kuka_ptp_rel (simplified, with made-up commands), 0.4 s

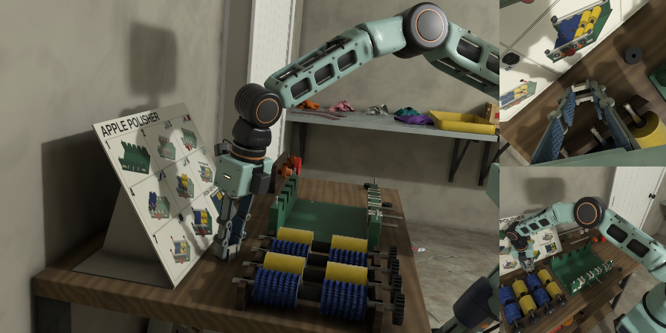R joints -22 63 14 60 -26 55 -114, 641 296 30, 15 -7 -99, -41 -91 0, 28. Torso joints 366. Base. Camera 422 1154 400, 21 -95 -23, -97 -23 7

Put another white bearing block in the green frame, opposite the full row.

PTP_REL {A1 0.70, A2 -4.17, A3 0.19, A4 1.40, A5 1.24, A6 3.08, A7 1.61}
GRIP(19.6)
